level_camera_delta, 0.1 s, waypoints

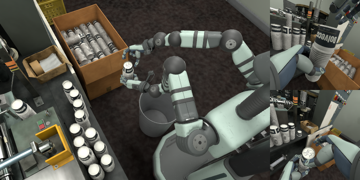R 17 838 644, -32 86 -39, -78 0 63, 63, tips 13 1 104, 20 77 105, 5 77 105, -9 34 55. L 13 970 639, -26 42 87, 96 1 28, 56, tips 12 -8 105, 20 -78 107, 6 -76 105, -9 -36 47. Camera 1726, 4 87 49, 100 -5 0

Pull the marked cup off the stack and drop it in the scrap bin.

R492526499500500500499t500500500i500500500m500500500r500500499 L501499500500500500486t501482498i500503501m500515498r500501500
